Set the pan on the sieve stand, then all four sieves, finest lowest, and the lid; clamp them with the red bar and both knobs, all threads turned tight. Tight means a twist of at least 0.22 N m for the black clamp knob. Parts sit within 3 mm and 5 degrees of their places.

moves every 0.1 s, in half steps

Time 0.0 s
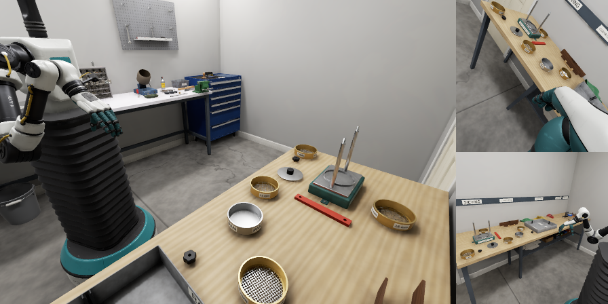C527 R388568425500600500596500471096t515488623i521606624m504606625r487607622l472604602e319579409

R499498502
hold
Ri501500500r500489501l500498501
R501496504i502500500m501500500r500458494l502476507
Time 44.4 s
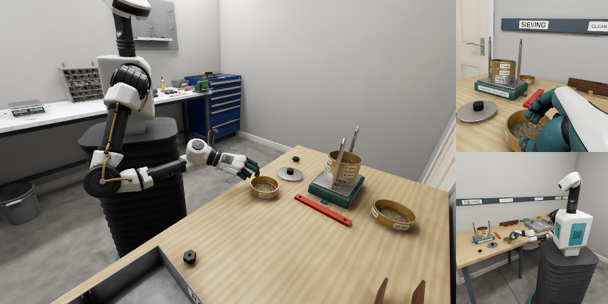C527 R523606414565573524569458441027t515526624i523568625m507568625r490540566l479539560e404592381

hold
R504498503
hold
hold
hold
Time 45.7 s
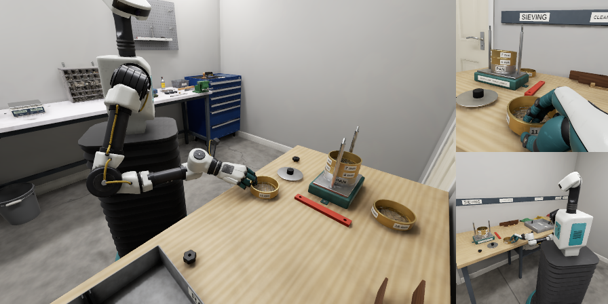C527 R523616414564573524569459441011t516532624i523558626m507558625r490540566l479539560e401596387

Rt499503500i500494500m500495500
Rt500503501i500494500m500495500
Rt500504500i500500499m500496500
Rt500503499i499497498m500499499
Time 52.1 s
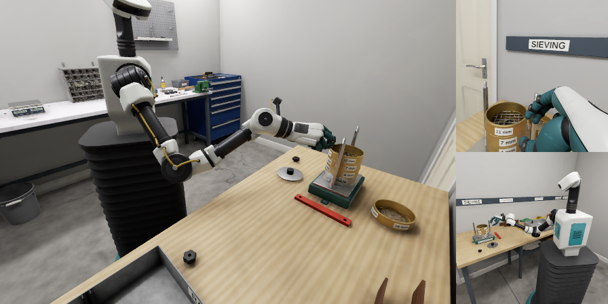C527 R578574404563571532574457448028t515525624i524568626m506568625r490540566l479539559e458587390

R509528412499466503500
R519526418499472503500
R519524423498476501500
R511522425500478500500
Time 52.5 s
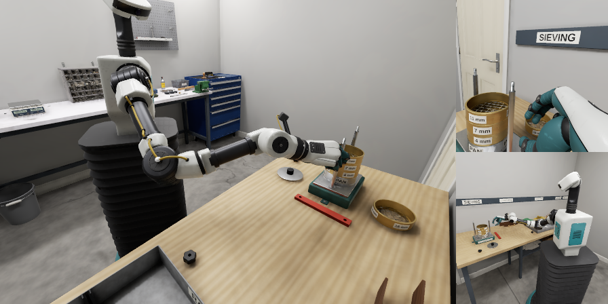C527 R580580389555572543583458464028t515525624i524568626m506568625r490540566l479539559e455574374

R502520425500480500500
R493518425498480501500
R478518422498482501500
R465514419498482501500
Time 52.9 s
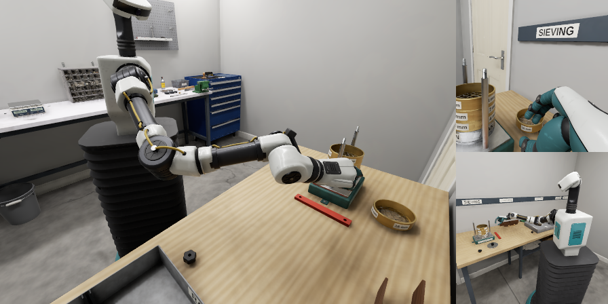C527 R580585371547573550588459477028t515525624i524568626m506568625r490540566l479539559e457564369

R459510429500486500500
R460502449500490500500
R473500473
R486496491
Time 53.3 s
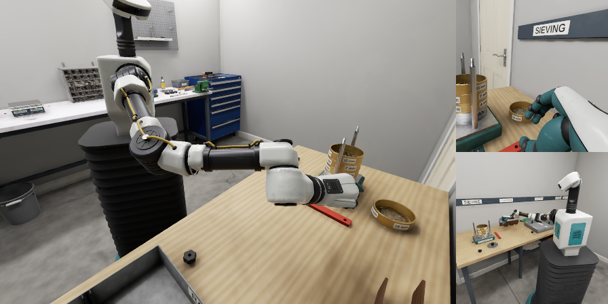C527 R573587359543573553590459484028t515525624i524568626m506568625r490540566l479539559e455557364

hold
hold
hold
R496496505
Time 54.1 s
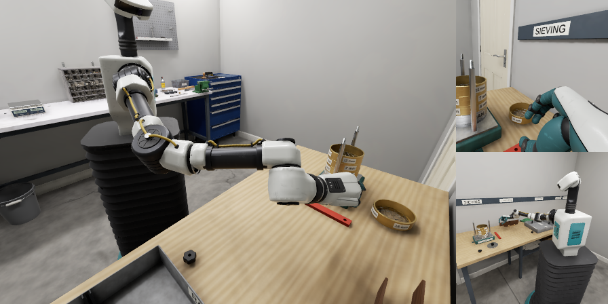C527 R576587360543573553590459484028t515525624i524568626m506568625r490540566l479539559e458557365

R507502505 B532501500
B538501500
B543500500
B545500500
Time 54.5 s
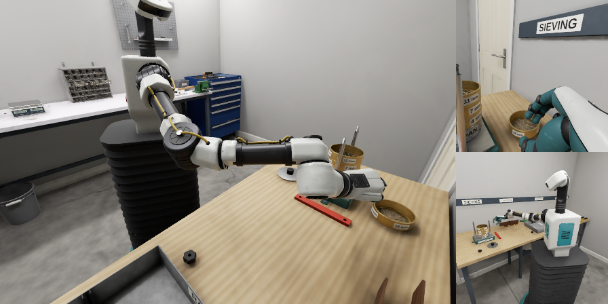C527 R594587366543573553590459484028t515525624i524568626m506568625r490540566l479539559e473557370

B548501500
B547501500
B546500500
B542500500
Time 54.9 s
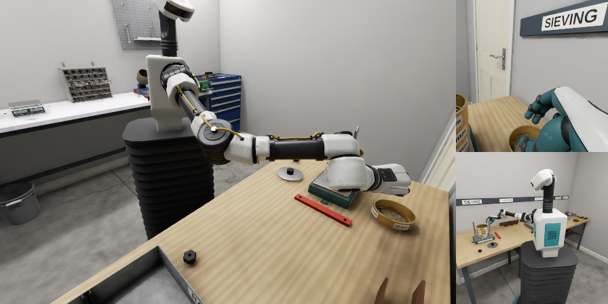C527 R613588372543573553590459484028t515525624i524568626m506568625r490540566l479539559e493557376

B537500500
B531501500
R492492502499500498500 B524501500
B516500500
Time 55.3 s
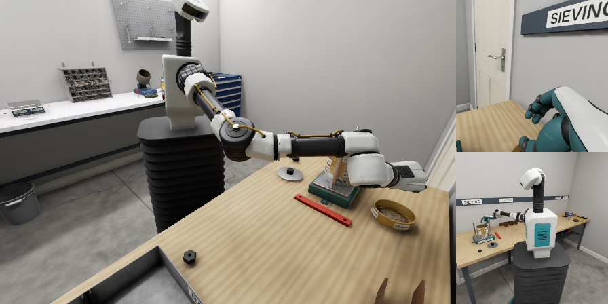C527 R626588376543573553590459484028t515525624i524568626m506568625r490540566l479539559e506556380

hold
hold
hold
hold
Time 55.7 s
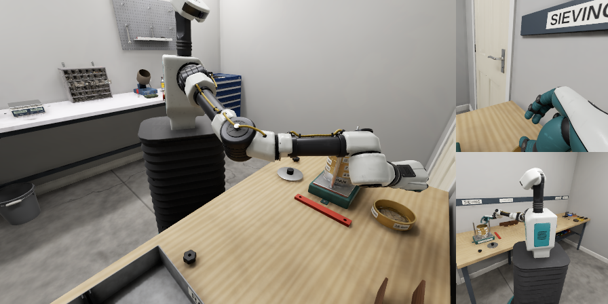C527 R625587375543573553590458484028t515525624i524568626m506568625r490540566l479539559e508556380

hold
hold
hold
hold
hold
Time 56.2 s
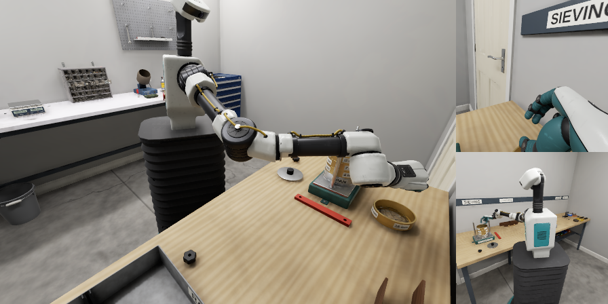C527 R626587376543573553590459484028t515525624i524568626m506568625r490540566l479539559e508557380

R486516498
R474540493
R464562487500502500500
R459568485
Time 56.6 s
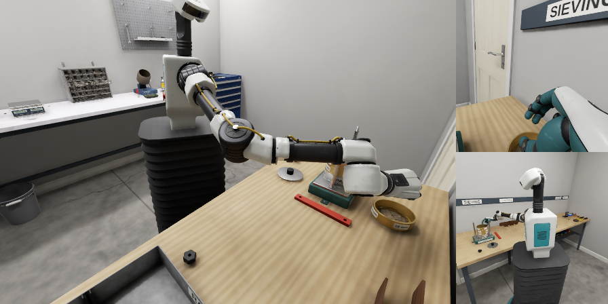C527 R622595374543573553590459484028t515525624i524568626m506568625r490540566l479539559e506557379

R462560488
R471542492
R483522498
hold
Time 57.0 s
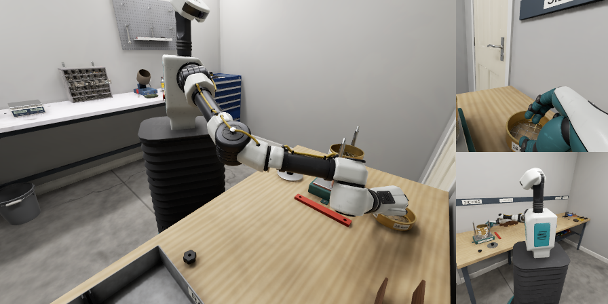C527 R617605371544573553589458483028t515525624i524568626m506568625r490540566l479539559e503559379

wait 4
R497494504
hold
R497494504
hold
hold
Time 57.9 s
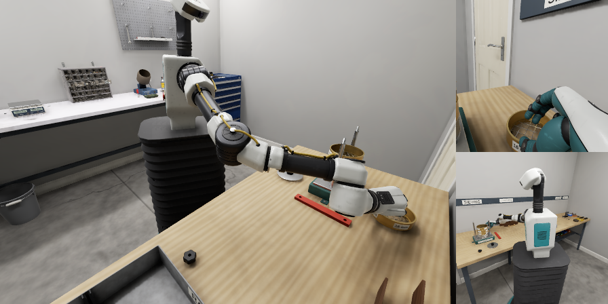C527 R617605372544573553590459483028t515525624i524568626m506568625r490540566l479539559e503559379

R497514504t500504500i500494500m500495500
R499534503
R499544503t500504500i500494500m500495500
R499538503t500504500i500494500m500495500
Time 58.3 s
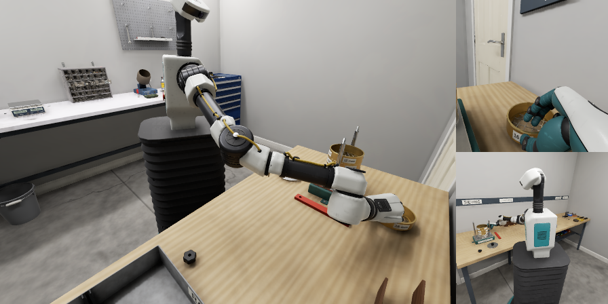C527 R617611372544573553590459483019t515529624i524562626m506563625r490540566l479539559e506563382

R497526504i500494500m500495500
R496514505t500503500i500494500m500495500
Rt500504501i500494500m500495500
R495498503t499504500i500494500m500495500
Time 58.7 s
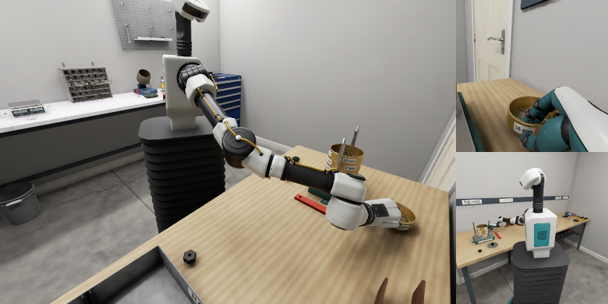C527 R617616372544573553589459483008t516533625i524555626m506557626r490540566l479539559e508565385

R496496502t499505500m500495500
Rt500506500i500499499m500494500
Rt500504499i499495498m500499499
Rt501511496i498492497m500497497r500500498l500500498
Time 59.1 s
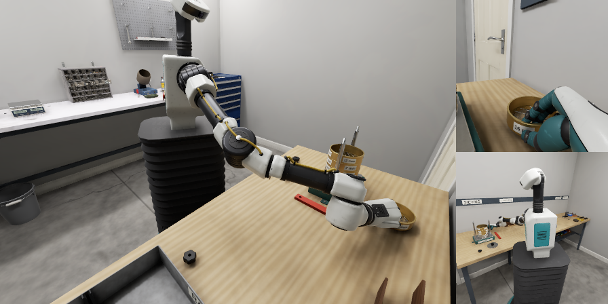C527 R617616372543573553590459483002t515536625i524553626m506553625r490540566l479539559e508565385

Rt502517492i497488495m500494495r500500497
R497492504t502519492i496487495m499492496l501500497
R496486502t502519493r500500497
R496476502m499493497r500500497l501501497
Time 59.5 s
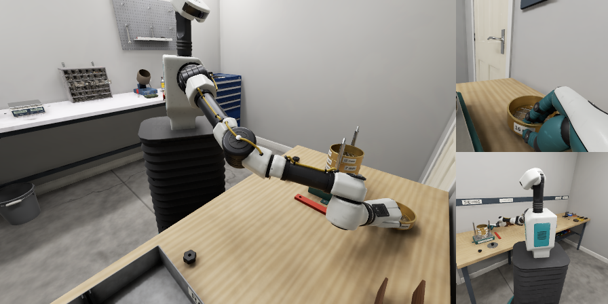C527 R617615372543573553590459483000t515537624i523552626m505551624r490540562l480539556e508565385

R495460503
R495448503r500500497l500500498
R495446503l500500498
R497454504r499500497l500500498
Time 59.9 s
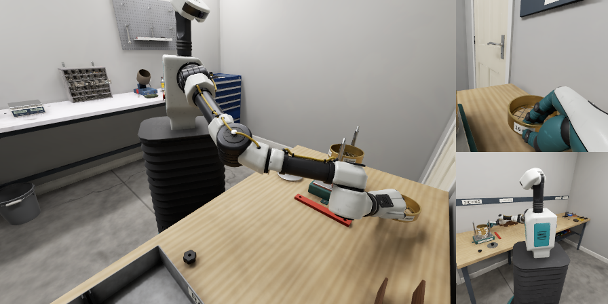C527 R617607372543573553590459483000t515537624i523552626m506551624r491540559l479540553e504561380

R497470504
hold
Rm500494497r500501498l500501499
hold
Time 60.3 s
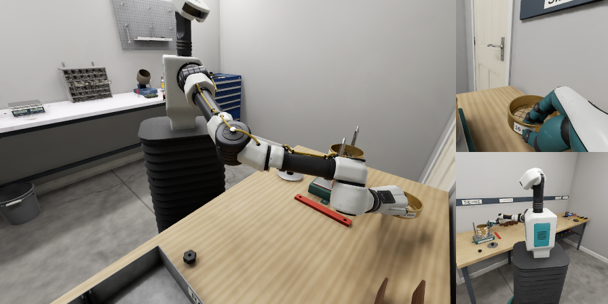C527 R617605372543573553590459483000t515537624i523552626m506551624r490541557l479540552e503559379

hold
R496490502
R496480502r500502499l500501499e502492504
R496466502501500497500e503478505
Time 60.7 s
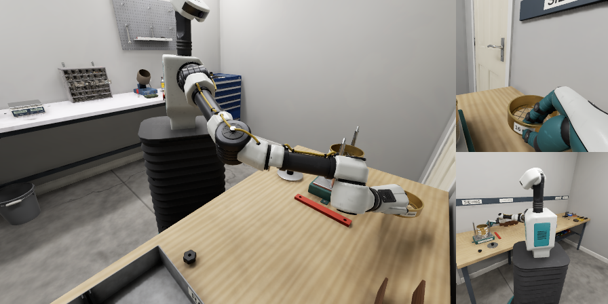C527 R617603372543573553590459483000t515537624i523552626m506551624r490542556l478541551e503558379

R496450502e503466505
R495442503e500460504
R496448505e501462506
R497452504e504464507
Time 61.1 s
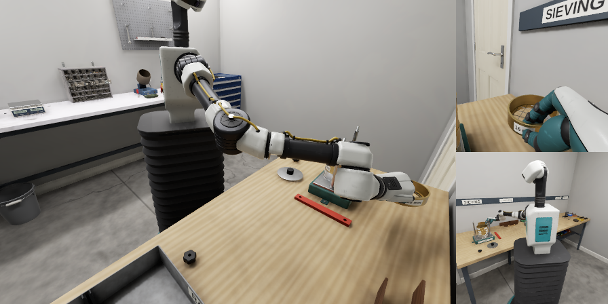C527 R617593372544572553589458483000t515537624i523552626m506551624r490543556l478542551e503550379

R497458504e505468511
R496458502e505466509
R496458502e505466509
R496456502e505464506
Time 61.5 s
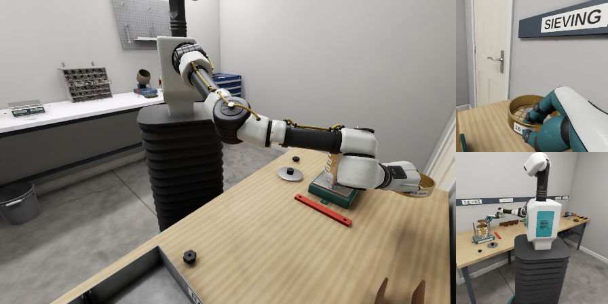C527 R617585372544572553589458483000t515537624i523552626m506551624r490543556l478542551e503543380

R497458504e506466508
R497456504e505464506
R497458504e506466508
R497460504e506464508
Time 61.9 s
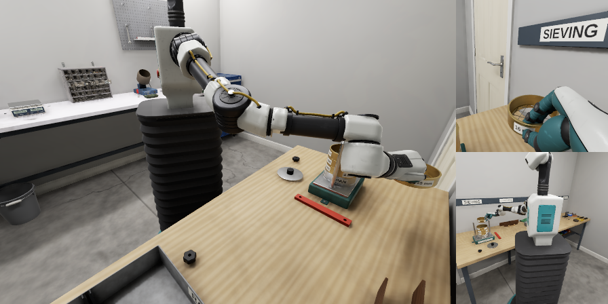C527 R617577372544572553589458483000t515537624i523552626m506551624r490543556l478542551e503535380

R496460505e506464508
R495456503m499495498e505460506
R496456502498502501500e506460508
R497464504e511464512
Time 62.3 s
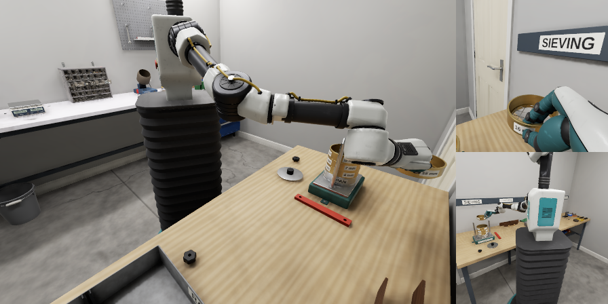C527 R617569372544573553589458483000t515537624i523552626m506551625r490543556l478542551e503527381

R497478504500500500500
hold
hold
hold
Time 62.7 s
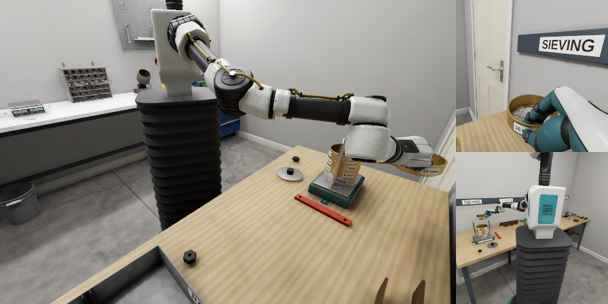C527 R617569372544573553589459483000t515537624i523552626m506551625r490543556l478542551e504525382

hold
hold
R508476525
R521460550500498500500
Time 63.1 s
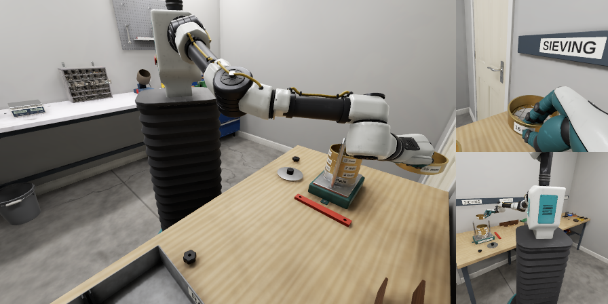C527 R618568373544573553589459483000t515537624i523552626m505551625r490543556l478542551e504525382

R533444573501496502500
R537438585
R536432592501498502500
R531434594
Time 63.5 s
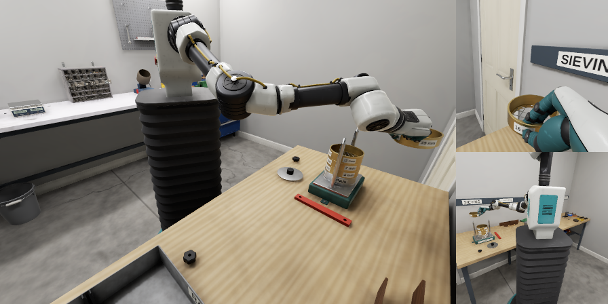C527 R626555391541573554591460485000t515537624i523552626m505551625r490543556l478542551e505527384

R524434595501500502500
R519436598
R508438599503502501500
R497440603503504501500
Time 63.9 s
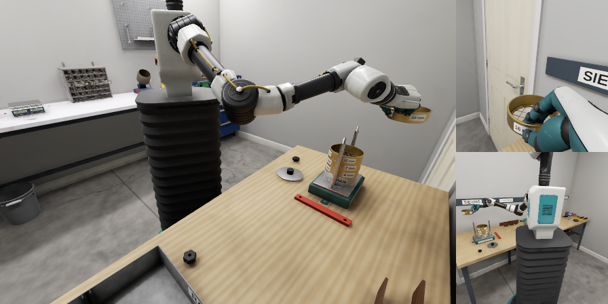C527 R630543410540573555591462484000t515537624i523552626m506551625r490543556l478542551e508533390

R482444601501506502500
R465450599501508502500
R444466592501514502500
R426484583501518502500
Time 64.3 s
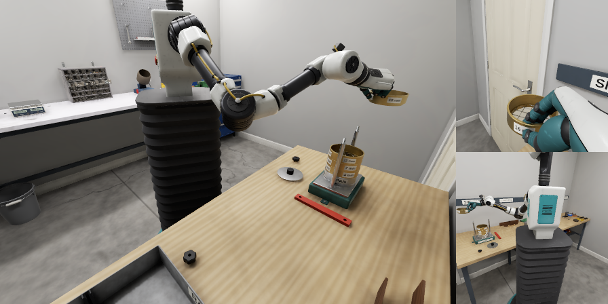C527 R622536429543574552590464477000t515537624i523552626m505551625r490543556l478542551e507541395

R410504565501522502500
R399522545501526502500
R396538525501528502500
R396548508501528502500t501519492m500495497
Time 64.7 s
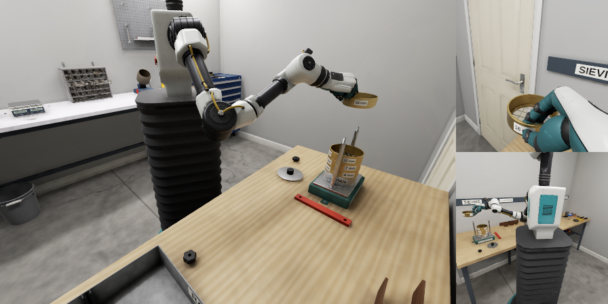C527 R602541437551574544585465460000t515537624i523552626m506551625r490543556l478542551e493549395

R402560494501526502500
R413566484502526504500
R435572470500524504500
R465574458499522503500
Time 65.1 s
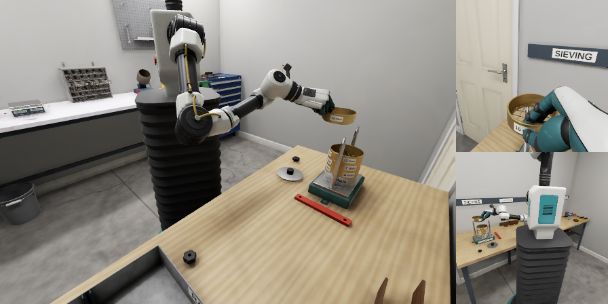C527 R588552433557574536577467446000t514538624i523552626m506552625r490543556l478542551e475551391

R500576444499516503500
R527568439499510503500
R536550448
R533530463
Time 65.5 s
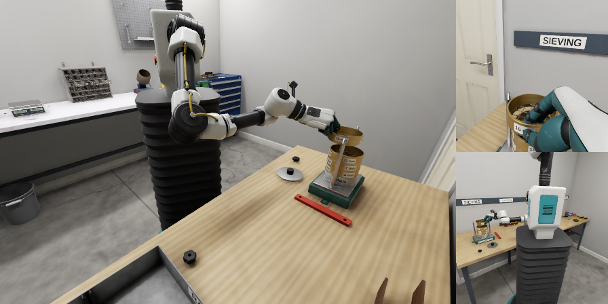C527 R591567420558575531573468440000t514538624i523552626m506552625r490543556l478542551e472548388

R521514480499502498500
R512504492
hold
R501498502
